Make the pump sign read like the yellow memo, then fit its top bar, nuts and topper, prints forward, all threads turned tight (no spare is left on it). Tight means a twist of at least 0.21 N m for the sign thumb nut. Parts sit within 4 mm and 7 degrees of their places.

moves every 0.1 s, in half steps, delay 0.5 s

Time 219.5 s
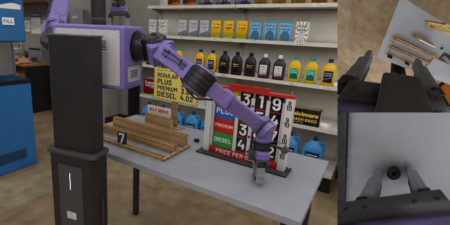C515 R594637519500600500491500400038e528536495 L428500697500600500594500465094e371453636

R500480500500498500490
R500458500e491484487
R500426500e484468477
R498402500500498500500e477458472
R498378500500496500500e473446469
R498362500e473444470
R500352500500496502500
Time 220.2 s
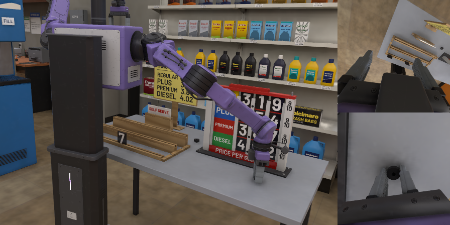C515 R594636519500600500492500400029e527535495 L429500697500600500594500465094e371453636

R500348500500494502500
R502348500500494502500e480438482
R504348504500492500500e485446487
R509348505500492500500
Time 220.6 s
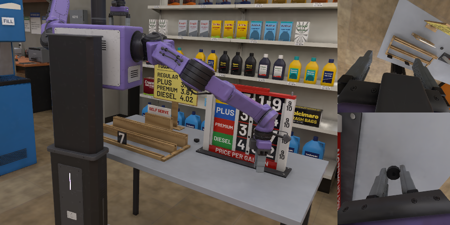C515 R594621519501600500493500400029e523528490 L428500697500600500594500465094e371453636

R513348509500490500500
R517350510500488502500
R524352516500486502500
R530354521500482502500
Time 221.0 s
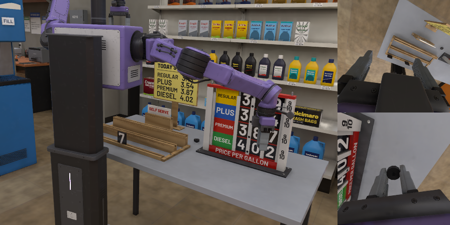C515 R594594519500600500496500400029e520518487 L428500697500600500594500465094e371454636

R539356526500480500500
R547360534500476500500e552458537
R554364539500472500500e563466546
R563372546500466500500e572470557
